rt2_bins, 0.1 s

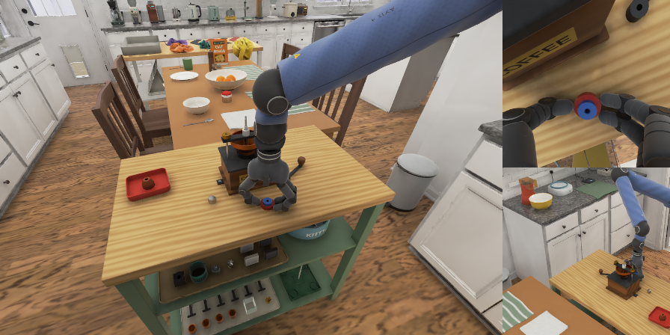R 622 -75 3, -1 -1 -100, -22 -98 1, 40, tips 0 -32 158, 15 31 160, -15 31 160. Base. Head -3 38. Camera 142 -8 525, 79 -3 -62, -4 -100 0

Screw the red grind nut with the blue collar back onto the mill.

0 128 128 128 128 128 128 206 128 125 128 128 130 128 128 128 128 128 128 128 128 128
